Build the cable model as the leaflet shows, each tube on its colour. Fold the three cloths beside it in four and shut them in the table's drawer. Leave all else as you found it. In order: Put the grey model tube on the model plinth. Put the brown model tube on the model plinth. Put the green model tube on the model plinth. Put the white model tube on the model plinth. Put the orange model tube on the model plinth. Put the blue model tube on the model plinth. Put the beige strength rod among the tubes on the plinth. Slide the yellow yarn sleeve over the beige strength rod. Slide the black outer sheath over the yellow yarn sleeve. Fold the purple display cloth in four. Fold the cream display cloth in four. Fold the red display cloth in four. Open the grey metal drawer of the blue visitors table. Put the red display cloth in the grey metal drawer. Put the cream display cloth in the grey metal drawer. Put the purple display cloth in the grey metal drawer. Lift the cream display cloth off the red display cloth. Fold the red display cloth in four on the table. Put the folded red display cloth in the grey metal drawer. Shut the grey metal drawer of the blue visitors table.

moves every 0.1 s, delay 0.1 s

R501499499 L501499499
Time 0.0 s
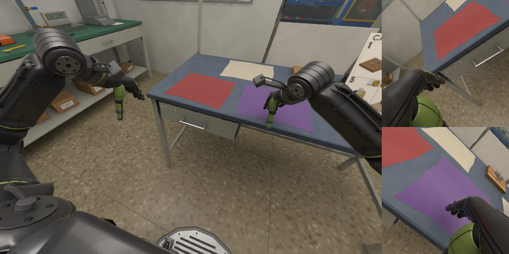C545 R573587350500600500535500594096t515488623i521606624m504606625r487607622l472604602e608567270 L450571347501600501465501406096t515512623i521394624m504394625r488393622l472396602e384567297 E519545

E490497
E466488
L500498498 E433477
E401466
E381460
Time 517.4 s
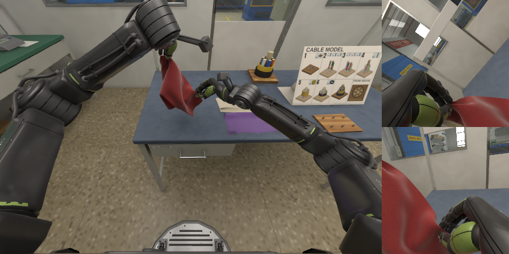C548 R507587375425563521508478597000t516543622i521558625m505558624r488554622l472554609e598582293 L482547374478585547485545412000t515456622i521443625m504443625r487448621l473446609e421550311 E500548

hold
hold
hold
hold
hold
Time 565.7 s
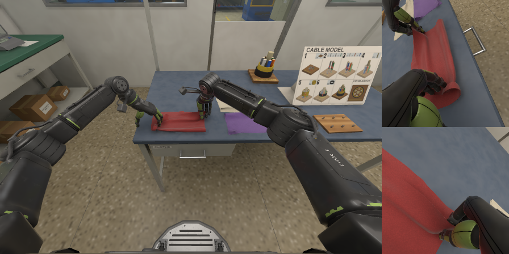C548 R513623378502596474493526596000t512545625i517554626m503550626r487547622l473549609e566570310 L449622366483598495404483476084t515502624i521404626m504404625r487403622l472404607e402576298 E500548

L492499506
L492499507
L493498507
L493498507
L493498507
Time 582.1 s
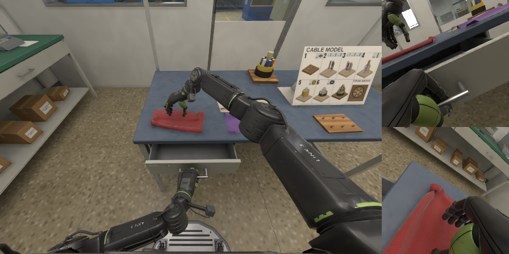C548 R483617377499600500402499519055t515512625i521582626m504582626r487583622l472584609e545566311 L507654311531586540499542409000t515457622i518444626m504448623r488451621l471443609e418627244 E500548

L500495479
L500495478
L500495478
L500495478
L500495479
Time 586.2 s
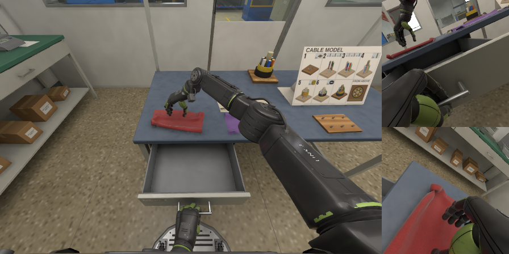C548 R483617378499600500402499519055t515512625i521582626m504582626r487583622l472584609e545566312 L507655278531585542500544410000t515456622i518445625m504450623r488452621l472444609e416626222 E500548

hold
Lt503479490i502517493m500503499
Lt501492497i501506498m500501500l501500500
Lt500501500i499499500m500499500r500499500l500499500
Lt499503500i497497500m500496500r500496500l500497500
L501498499t499504500i498495500m500494500r500494500
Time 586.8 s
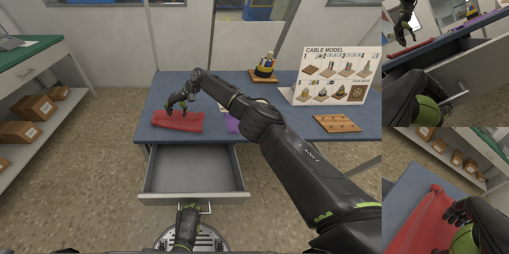C548 R483617378499600500402499519055t515512625i521582626m504582626r487583622l472584609e545566312 L507655278531585542500544410000t515459622i518443626m504448623r488451620l472443609e416626222 E500548

Lt500516501i500487500m500484502r500483501l499489501
Lt500519501i501487500r500486501
L500500499t501514502i502491500m500488502l500491500
Lt500505501i502497500r499492500l501493500
Li502500500m500496501r499494500
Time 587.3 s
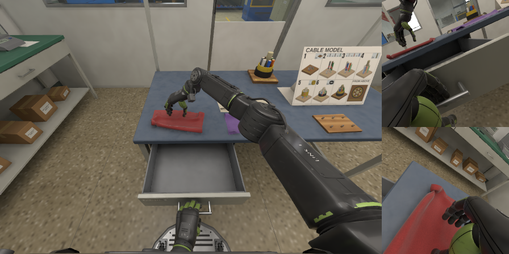C548 R483617378499600500402499519055t515512625i521582626m504582626r487583622l472584609e545566312 L507655278531585542500544410031t515477624i520430626m504432625r488435621l472430609e416626222 E500548

hold
Lm500497501
Lm500497500
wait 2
L500492498t500501500m499496500r500499500
L499485495499501500500t500502500i500499500m499495500r500498500l500499500
L499487495
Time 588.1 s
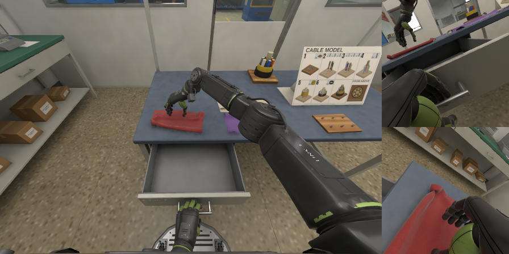C548 R483617378499600500402499519055t515512625i521582626m504582626r487583622l472584609e545566312 L507652278531585542500544410032t515476624i521430626m504428625r487430621l473427609e415625221 E500548

L500494497m501500500
Lm501502500
hold
hold
hold
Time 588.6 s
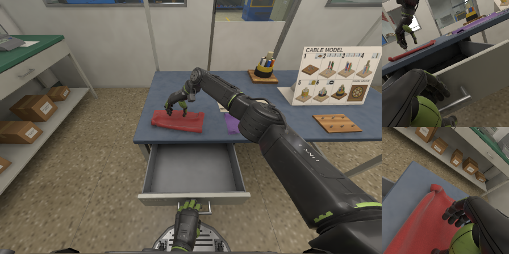C548 R483617378499600500402499519055t515512625i521582626m504582626r487583622l472584609e545566312 L507650277531586541499543410035t515478624i521429626m504428625r487428621l473427609e415625221 E500548

L499498499501501499500t500506500i500494500m500495500r500494500l500494500
L498497499501502497500t500505500i500495500m500496500r500495500
L498496499502503495500
R500500500 L497494498503504493500t501498500i500502500m499500500r500503500l500503500
R500501500e498497500 L495493498504505491500t501491499i500505499m500502500
R500501499 L491492498505505490500t500495500i500505500m500504500r500504500l500503500
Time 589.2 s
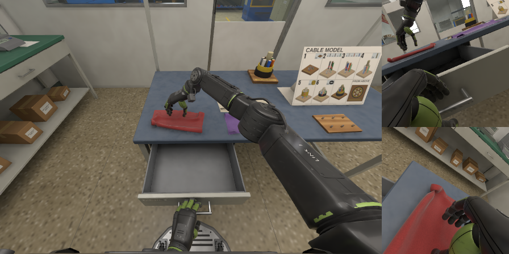C548 R483617378499600500402499519055t515512625i521582626m504582626r487583622l472584609e544565312 L506648276541581542498547412042t515481624i521425626m504424625r487425621l473423610e408622223 E500548

R500500499500500499500 L483493498504504492500t500497500m500505500r500503500l500503500
R500501499l500501500 L474494498503503494500t500495499i500504499m500502499r500503500l500503500
L465495498501501497500t500499500i500501500m500502500e464475506
R501501500 L461497498t500495499i500504499m500501500e463471506
L460499498499500500500t500502501i500499501e465468505
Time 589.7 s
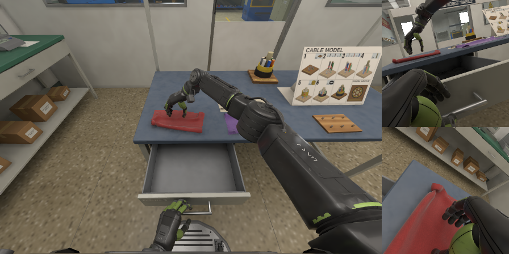C548 R483618378500600500402500519055t515512625i521582626m504582626r487583622l472585609e544565312 L493645276552574543499551414030t515474624i521431625m504429625r487430621l473427610e390610226 E500548

R500500500t500499500m500501500 L459501498498500501500e467465505
R500501499 L459502498498499501500e470464506
L459502498498499501500
R501501499 L460502499498499502500
R501501500 L460501500498498502500t500501500i500499500r500499500l500499500
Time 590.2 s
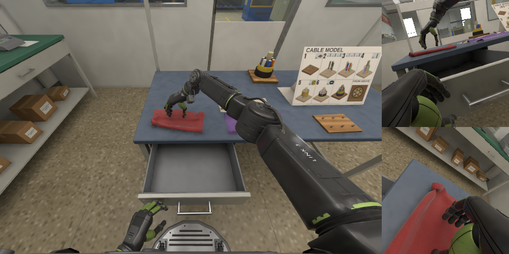C548 R483619378500600500402500519056t515512625i521582626m504582626r487583622l472585609e543565312 L471646275551576541499548412031t515476625i521430626m504430625r487430621l473427610e375590229 E500548

R500501499 L460500500499496504500
R500501499r500501500 L460500501500494506500t500502500i500498500m500499501r500498500l500498500
L461499502500494506500
R501500499 L461499502500493506500t500502500m500498500r500498500
R500501499 L461498503500493507500
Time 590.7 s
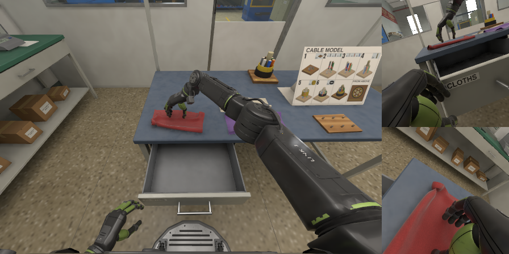C548 R483620378500600500402500519056t515511625i521582626m504582626r487583622l472585609e542566311 L448646277541580544503547412034t515478625i521428626m504429626r487428621l473426610e368574232 E500548

Ri500501500 L462497505500493507500t500502500i500498500m500498500r500498500l500498500
R500500499 L467494514499494506500t500502500m500498500
R501501500 L472491524498496506500t500503500i500497500m500497500r500497500l500497500
L477488530498497505500r500498500
R501501499t500499500m500501500l500501500 L479486532498497505500t500503500i500497500m500497500r500497500l500497500
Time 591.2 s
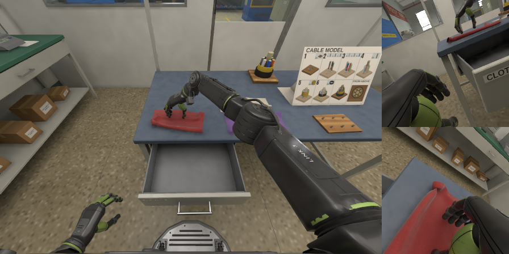C548 R482621378500600500402500519056t515511625i521583626m504582626r487583622l472585609e541566311 L430644285527585545506546411040t515480625i521426626m504425625r487425621l473423610e365560237 E500548

R500500499 L480485532498497505500
R500500499 L481485532498498505500t500503500i500497500m500497500r500497500l500497500
R500500499 L483482532497499505500
L485478531497499505500t500503500i500498500m500498500r500498500l500498500
R501500499 L490473529497500506500
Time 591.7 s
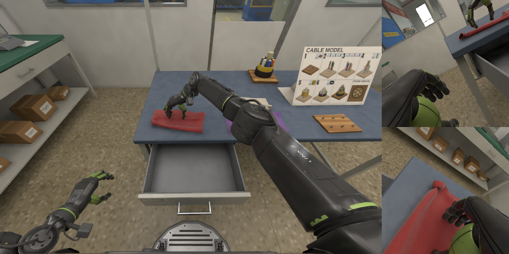C548 R482622378500600500402500519057t515511625i521583626m504583626r487583622l472586609e540566311 L419636303518589542506541409047t515484624i521422626m504422625r487421621l473419610e366546239 E500548

R500500499 L494470527497501506500i500499500m500499500r500499500l500499500
R500501498 L496470524497501504500
L497474520497501503500t500501500i500499500m500499500r500499500l500499500
R502500499 L497478517497501503500
L498482514498501503500
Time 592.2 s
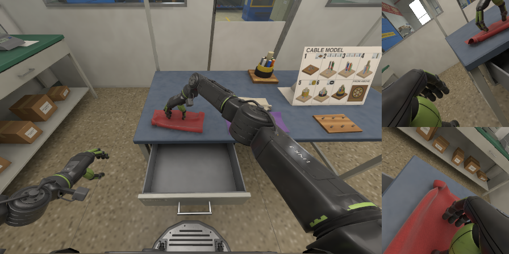C548 R482623378500600500402500519057t515511625i521583626m504583626r487583622l472586609e539567311 L416622316511593536501536407050t514486624i521421626m504420625r487420621l473418610e367534240 E500548

R500499499 L499486510499501502500
L499490507499501502500
L499494504500500501500
hold
hold
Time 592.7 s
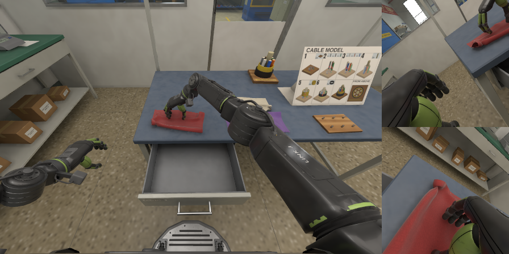C548 R482623379500600500402500519057t515511625i521583626m504583626r487583622l472586609e538567310 L415617320509594534499534406051t514486625i521421626m504420625r487420621l473418610e368531240 E500548

hold
hold
R502499498 L502499499
hold
hold
hold
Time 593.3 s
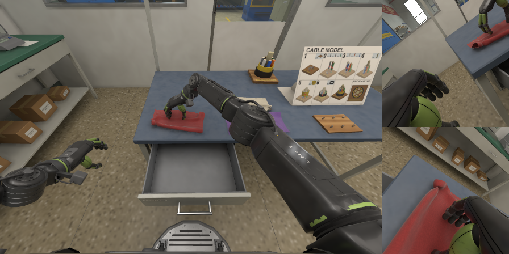C548 R482623378500600500402500519057t515511625i521583626m504583626r487583622l472586609e539567310 L415617320509594534499534406051t514486624i521421626m504420625r487420621l473418610e368531240 E500548

hold
R502501498
R502502498
R501502499
R500501499
hold
R501500498
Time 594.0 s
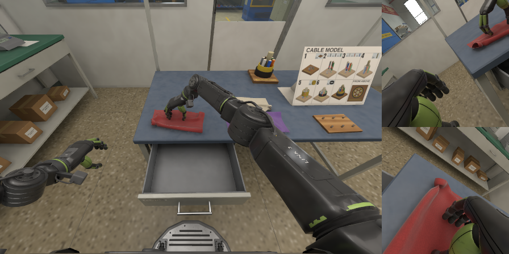C548 R482625378500600500402500519057t515511625i521583626m504583626r487583622l472586609e538567310 L415617320509594534499534406051t514486624i521421626m504420625r487420621l473418610e368531240 E500548

R501500498
hold
R501500499
R501501498
hold
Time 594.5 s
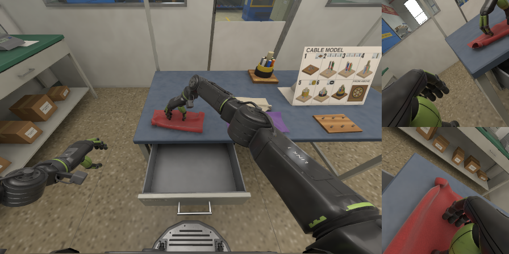C548 R482625378499600500402500519057t515511625i521583626m504583625r487583622l472586609e538568310 L415617320509594534499534406051t514486625i521421626m504420625r487420621l473418610e368531240 E500548

R502501499
R501501499500500499500
R501499498500500500500
R502499498500500500500
R502499499m500501500
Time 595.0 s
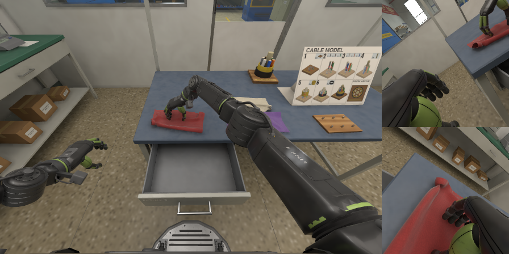C548 R482625378499600500402499519057t515511625i521583626m504583625r487583622l472586609e539568310 L415617320509594534499534406051t514486624i521421626m504420625r487420621l473418610e368531240 E500548

hold
hold
hold
hold
R501500498
R501501498
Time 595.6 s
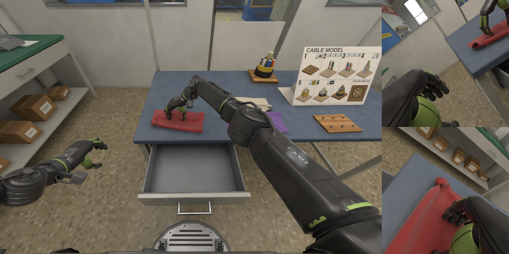C548 R482626378500600500402500519058t515511625i521583626m504583625r487583622l472586609e538568310 L415617320509594534499534406051t514486624i521421626m504420625r487420621l473418610e368531240 E500548

hold
Rt500501500r500495500l500495500
R502502498t501508500i500496500m500498500l500494500
R503502498t501515498i500493499m500496499
R504502498t502523496i500488498m500494499r500498500
R505502498t501522495i500487498m500492499r500496500l501497500
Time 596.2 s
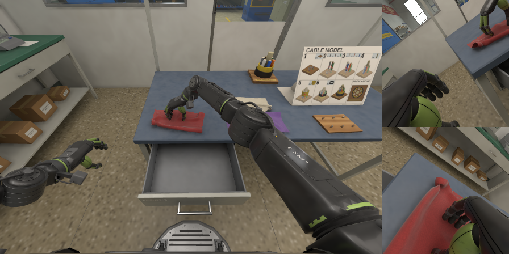C548 R482626379499600500402499519050t515516624i521580626m504582625r487579622l472580609e539568310 L415617320509594534499534406051t514486624i521421626m504420625r487420621l473418610e368531240 E500548

Rt501515497i500489499m500492500r500494500l501494500
R505502498t500505500m500493500r500492500l500492500
R504502498t499497502i500497501r500493500l500493500
R505502498500500500500t499495502r500494500l500495500
R505502498t499493502i500501501m500500501r500498500l500499500
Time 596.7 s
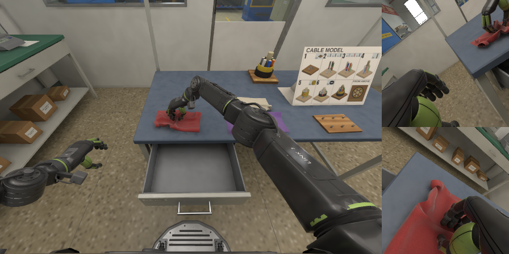C548 R483626378499600500402499519019t516535622i521567624m504571624r487570622l472571609e542569311 L415617320509594534499534406051t514486624i521421626m504420625r487420621l473418610e368531241 E500548

R506502498t499491502i500503501m500500501r500501500l500501500
R505503498t499490502i500503501r500504500l500503500
R505503499500500500500t500496501i500501500m500501500r500499500l500498500
R505503499t500503500i500498500m499500500r500496500l500496500
R505503498t501508499i500495499m500499500
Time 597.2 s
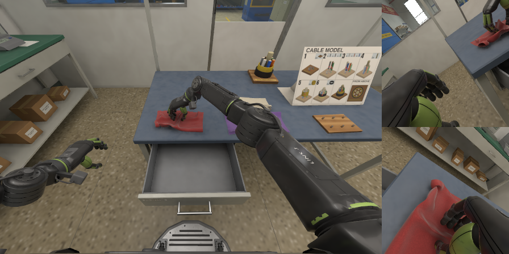C548 R485626378498600500402498519029t515527623i521570625m504571625r487569622l472571609e545570311 L415617320509594534499534406051t514486625i521421626m504420625r487420621l473418610e368531241 E500548

Rt501510498i500494499m500497500
hold
R502502499t500503500r500499500l500498500
Rt500498501i500499500r500498500
Rt499496502i500500501
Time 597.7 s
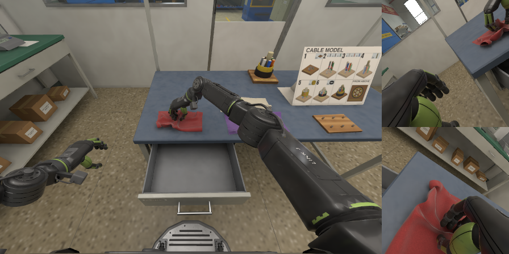C548 R485626378498600500402498519016t516536623i521565624m504568624r487565622l472566609e546570311 L415617320509594534499534406051t514486624i521421626m504420625r487420621l473418610e368531241 E500548

Rt499496501r500498500l500498500
Rt500498500i500499500
R503502499500500500500t500503499i500497499m500498500r500498500l500498500
Rt501506499i500496499
R504501499t501512496i500493498m500496499
R504501498500500501500t502516495i500491498m500495499
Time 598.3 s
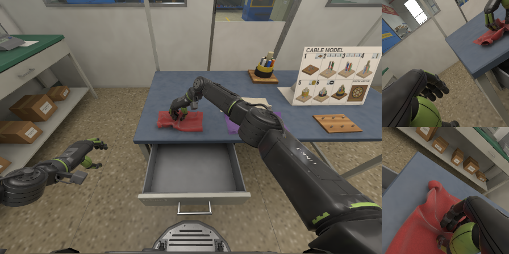C548 R486626378498600500402498519011t516538622i521562624m504566624r487562622l472564609e546570311 L415617320509594534499534406051t514486625i521421626m504420625r487420621l473418610e368531240 E500548

R504500498t501514495i500491498r500499500l500499500
R503500499m500496499
R502501498t501509497i500492498m500497500r500498500l500498500
R503501498500500501500m500497500r500498500l500498500
Rt501510496i499491497r500498500l500498500
